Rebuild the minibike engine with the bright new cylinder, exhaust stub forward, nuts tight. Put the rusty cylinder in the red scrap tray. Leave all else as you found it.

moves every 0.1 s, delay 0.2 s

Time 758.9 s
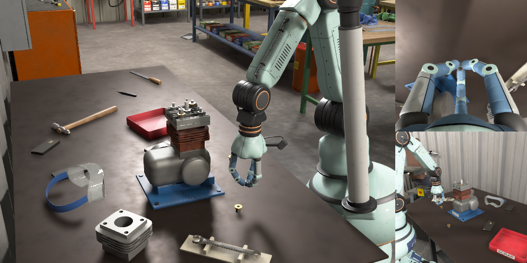C525 R532664521499600501444501417007t500488645i509505645m490506645e579539559

R500509500499506501500t500516491i483488488m519488487
Rt500513493i487490491m514490490
R500500500500500500500
hold
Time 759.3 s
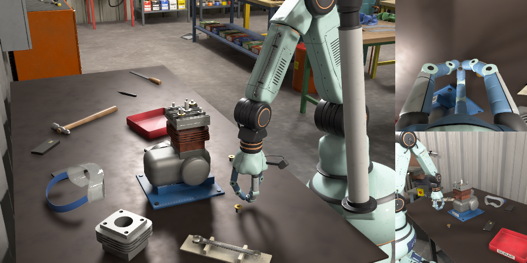C525 R533673520499600501429500430007t500487645i509505645m490506645e573541554

R500500500
R500502500
R500504500
R500505500
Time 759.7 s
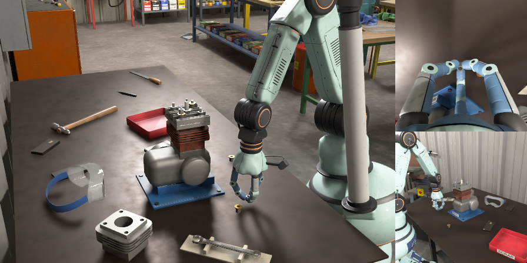C525 R533673520499600501429500430007t500487646i509505645m489505645e572541554

R500504500
R500503500
hold
hold
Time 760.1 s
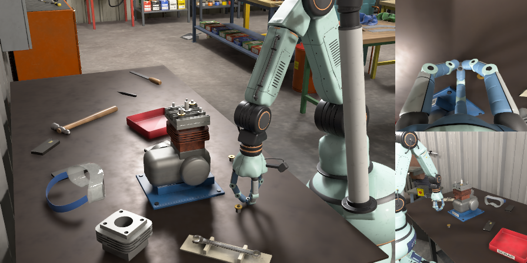C525 R533675520499600501429500430007t500487646i509505645m489505645e571542553

hold
Rt500507497i493495496m508495496
Rt500501500i499500500m501500500
Rt500498500i502501500m498501500
Rt500496500i504502500m497502500
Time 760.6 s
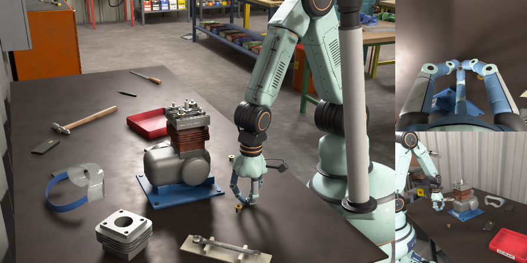C525 R533675520499600501429500430008t500487646i509505645m489506646e571542553

Rt500496499m497502499
hold
Rt500498500i504502500m497502500
Rt500498501i504503501m497502501
